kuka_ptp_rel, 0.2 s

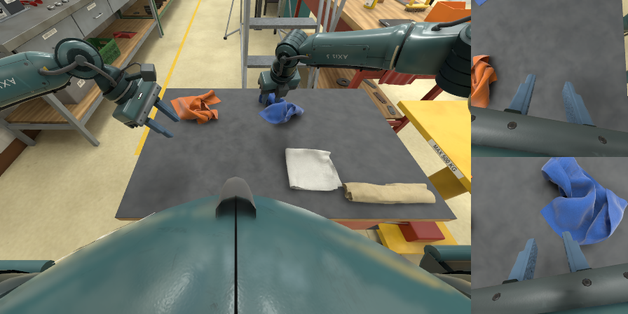R joints 98 23 -113 75 -94 58 42, 624 -123 917, 37 4 -93, 21 -98 4, 38. L joints 84 61 -84 112 -77 66 -59, 441 171 968, 9 -49 -87, -95 21 -22, 41. Torso joints 381. Base. Head 0 54. Camera 102 0 1299, 58 0 -81, 0 -100 0

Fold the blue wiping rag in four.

R: PTP_REL {A1 -1.86, A2 -3.17, A3 0.29, A4 -5.33, A5 0.30, A6 0.15, A7 4.16}
R: GRIP(40.6)
